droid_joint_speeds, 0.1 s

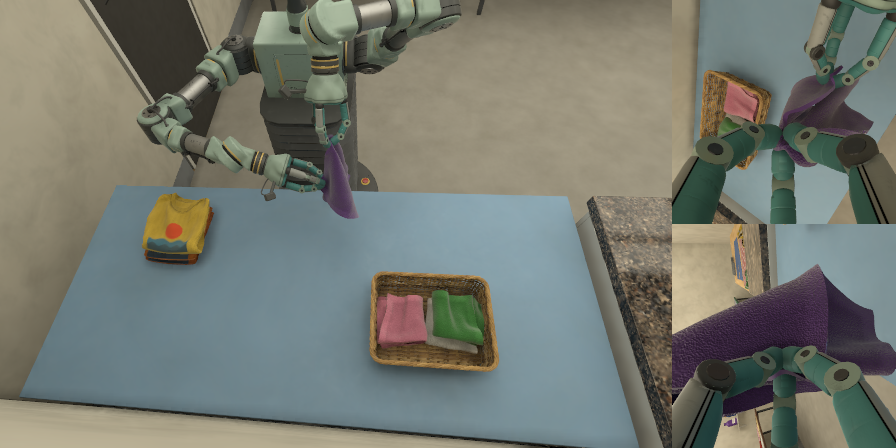R joints 93 30 -88 101 -65 31 -10, 514 102 1052, 8 94 -34, -52 -25 -81, 0, tips 0 -7 147, 5 1 148, -9 6 149. L joints 144 30 -108 99 -99 99 -100, 499 135 1200, 47 0 -88, -62 -72 -33, 4, tips 0 8 146, 7 -6 147, -11 -7 145. Torso joints 279. Base. Camera 1082 250 1835, -49 -10 -87, -9 99 -7

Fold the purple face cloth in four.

[0.01, 0.00, -0.01, 0.02, -0.01, -0.02, 0.03, 0.63, 0.000, 0.000, 0.000, 0.000, 0.000, 0.000, 0.000, 0.000, 0.000, 0.00, 0.00, 0.00, 0.00, 0.00, 0.00, 0.00, 0.73, 0.000, 0.000, 0.000, 0.000, 0.000, 0.000, 0.000, 0.000, 0.000, 0.000, 0.000, 0.000, 0.00]
